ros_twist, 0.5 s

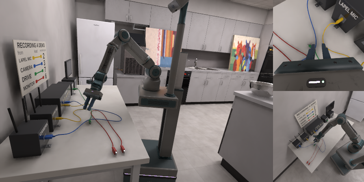R 497 410 88, 23 58 -78, 95 -30 5, 21. Base. Camera 213 1207 470, -2 -96 -29, -100 -1 8

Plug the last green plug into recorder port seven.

twist: {linear: {x: -0.003, y: 0.024, z: -0.025}, angular: {x: 0.01, y: 0.03, z: 0.02}}
gripper: {position: 0.021}
cmd_vel: {linear: {x: 0.000, y: 0.000}, angular: {z: 0.000}}
